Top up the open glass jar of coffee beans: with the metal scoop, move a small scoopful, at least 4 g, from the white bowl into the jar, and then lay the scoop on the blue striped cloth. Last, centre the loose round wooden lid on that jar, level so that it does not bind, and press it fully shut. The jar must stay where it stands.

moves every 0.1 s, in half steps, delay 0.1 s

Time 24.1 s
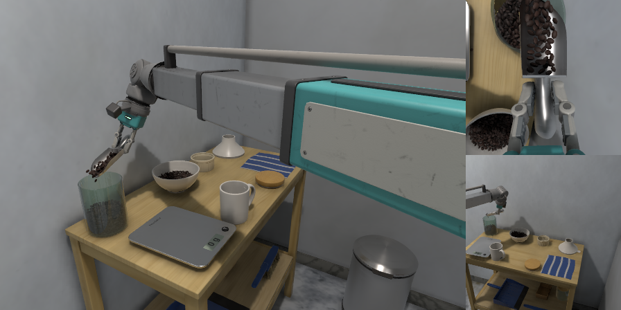C521 R424563431462592491409464519017e458518413

R496508484531500487500
R496504486529500488500
R497500488528500488500
R495498489528500488500
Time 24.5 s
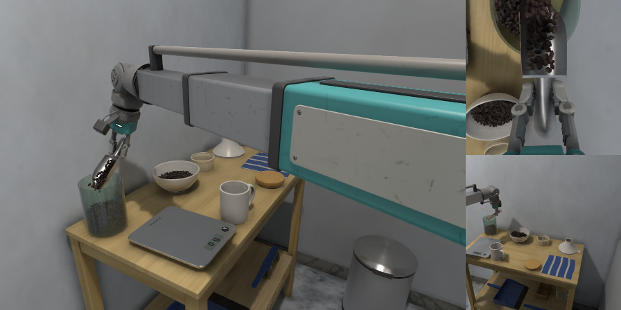C521 R423564428471595513406469512017e454518401

R495494489526500489500
R495492487526500489500
R494490485528500488500
R496488484528500488500
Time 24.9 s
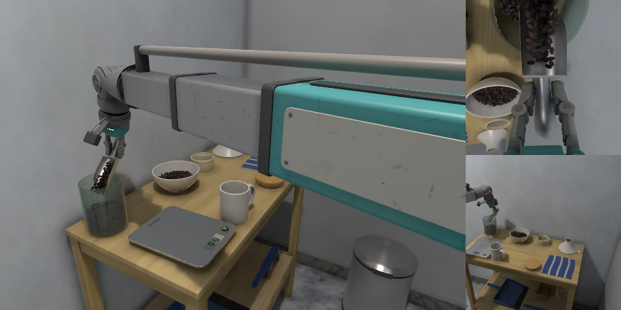C521 R422563425479593532403476506017e450518390

R496484484528500490500
R494482485528500490500
R493480483528500488500
R493478483528500488500
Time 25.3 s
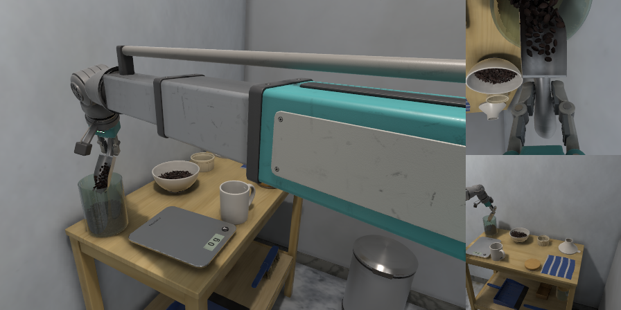C521 R421560422486585550401483501017e446518379

R495476483528500488500
R493474483526500489500
R492470482528500488500
R491464480529500488500
